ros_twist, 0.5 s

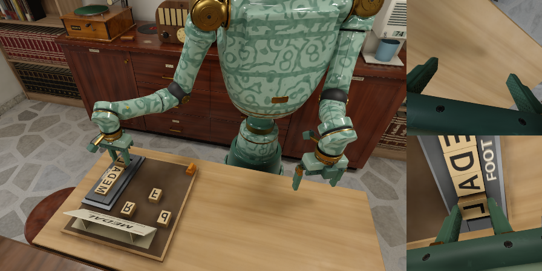R 191 -581 60, 0 -1 -100, -40 -92 1, 41. L 409 45 101, 0 0 -100, 0 100 0, 110. Camera 853 -335 725, -75 7 -66, 11 99 -2

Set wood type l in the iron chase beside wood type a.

right_twist: {linear: {x: 0.007, y: -0.004, z: -0.021}, angular: {x: 0.00, y: 0.00, z: 0.00}}
right_gripper: {position: 0.031}
left_twist: {linear: {x: 0.000, y: 0.000, z: 0.000}, angular: {x: 0.00, y: 0.00, z: 0.00}}
left_gripper: {position: 0.110}
